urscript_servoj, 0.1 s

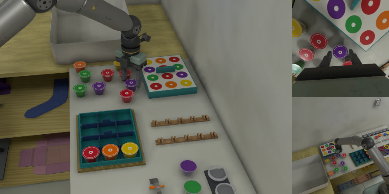R joints -17 51 11 77 -11 53 -15, 616 248 49, 0 0 -100, 71 -71 0, 56. Torso joints 500. Camera 471 -909 843, 14 79 -60, 99 -17 1
servoj([-0.2886, 0.8960, 0.1964, 1.3388, -0.1941, 0.9241, -0.2563])
rq_move(125)
set_torso([0.500])

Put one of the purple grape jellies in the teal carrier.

servoj([-0.2899, 0.9079, 0.1943, 1.3408, -0.1961, 0.9096, -0.2549])
